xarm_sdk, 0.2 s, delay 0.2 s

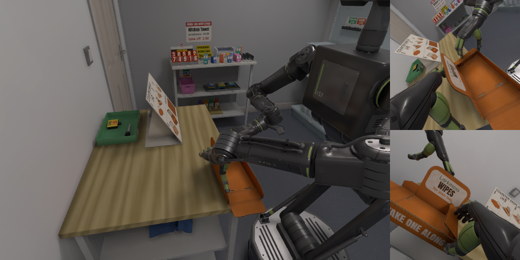R 396 -88 874, 40 8 -91, 91 5 40, 71, tips 14 5 124, 21 94 125, 4 88 125, -12 84 122, -28 86 109. L 508 86 920, 0 0 -100, -5 100 0, 96, tips 15 36 106, 21 -130 107, 4 -131 108, -13 -131 104, -31 -125 83. Base. Camera 665 614 1433, -12 -84 -52, -99 16 -2
right.set_servo_cartesian([395.6, -88.4, 873.6, 156.1, -3.3, 94.5])
right.set_gripper_position(632)
right.move_thumb(14.3, 4.6, 124.1)
right.move_index(21.1, 94.0, 125.1)
right.move_middle(4.0, 88.1, 125.5)
right.move_ring(-12.4, 84.4, 121.7)
right.move_little(-27.7, 86.1, 109.4)
left.set_servo_cartesian([508.1, 85.6, 919.9, 179.9, -0.1, -177.1])
left.set_gripper_position(850)
left.move_thumb(14.9, 36.4, 106.2)
left.move_index(21.3, -130.0, 107.3)
left.move_middle(4.1, -130.6, 108.4)
left.move_ring(-12.7, -130.9, 104.2)
left.move_little(-30.7, -125.1, 83.3)
base.move(0.0, 0.0, 0.0)

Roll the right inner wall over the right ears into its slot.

right.set_servo_cartesian([396.7, -88.0, 865.9, 164.8, -2.0, 96.5])
right.set_gripper_position(600)
right.move_thumb(15.3, 5.5, 124.1)
right.move_index(21.0, 89.8, 125.7)
right.move_middle(4.0, 88.4, 125.0)
right.move_ring(-12.5, 84.2, 121.7)
right.move_little(-27.7, 86.2, 109.4)
left.set_servo_cartesian([498.0, 85.5, 922.9, 180.0, -0.2, -177.2])
left.move_thumb(15.0, 36.6, 106.1)
left.move_index(21.7, -129.5, 107.9)
left.move_ring(-12.7, -130.9, 104.1)
left.move_little(-30.9, -125.9, 83.2)
